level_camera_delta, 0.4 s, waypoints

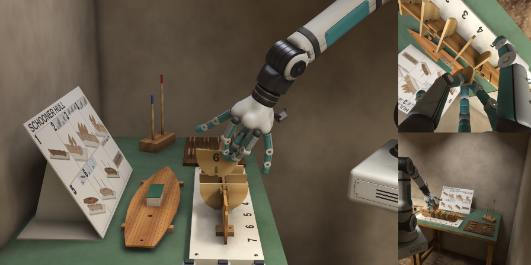R 75 351 1008, -44 89 13, -28 1 -96, 3, tips 0 -8 146, 89 -29 145, 6 8 146, -6 8 146, -95 -31 143. Base. Camera 517, 0 28 96, 100 -1 0

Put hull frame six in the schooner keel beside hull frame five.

R519500425500471499497t500518488i500500500m491486490r510486489l495499496
